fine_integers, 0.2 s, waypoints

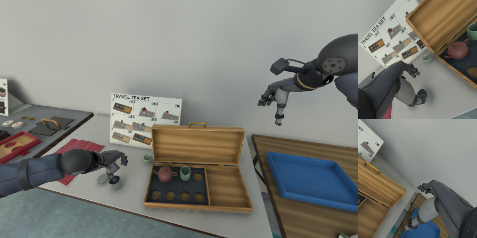R 540 -284 389, 0 0 -100, 100 0 0, 96, tips 15 -12 123, 21 106 124, 4 106 125, -13 107 122, -28 104 102. L 461 279 121, 0 0 -100, -99 15 0, 57, tips 15 -11 124, 24 -82 125, 6 -83 125, -10 -40 66, -21 -39 59. Base. Camera 137 5 636, 81 4 -58, 5 -100 0
54018,-28381,38921,-22197,-22215,-7,9600,1493,-1202,12307,2112,10563,12425,394,10632,12533,-1256,10667,12163,-2816,10435,10223,46067,27890,12084,20429,-23866,53,5695,1499,-1068,12429,2356,-8248,12520,612,-8278,12503,-988,-4032,6586,-2103,-3908,5918,0,0,0

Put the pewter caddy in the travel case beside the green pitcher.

54133,-28330,38900,-22206,-22220,4,9600,1492,-1200,12307,2112,10562,12425,393,10631,12533,-1256,10666,12164,-2816,10434,10224,45381,31359,10584,19150,-24900,53,5756,1419,-1018,12428,2354,-8266,12521,606,-8198,12506,-993,-4022,6509,-2099,-3961,5801,0,0,0
